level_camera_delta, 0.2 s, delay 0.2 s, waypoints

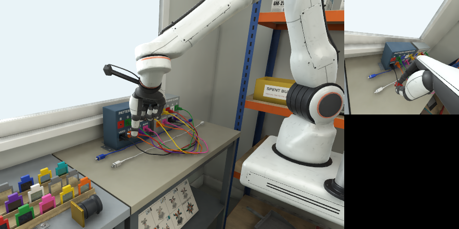R -109 292 724, -17 99 0, 1 0 100, 0, tips 21 52 177, 23 80 178, 9 64 89, -15 61 79, -31 60 72. Base. Camera 427, 2 30 95, 100 -6 0

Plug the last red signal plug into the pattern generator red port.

R505494523500535500500t504525491i505475490m500499501r500499500l501499501 B500500500
